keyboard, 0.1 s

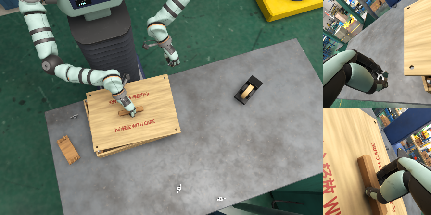R -139 1113 345, -5 100 -8, 62 -3 -78, 15, tips 17 27 103, 16 57 106, 3 52 105. L 55 1037 561, 0 100 0, -78 0 63, 10, tips 13 -28 105, 18 -51 105, 4 -50 105. Base. Camera 2091, 1 95 31, 100 -1 0

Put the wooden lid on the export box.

R> f3 x15 L> x10
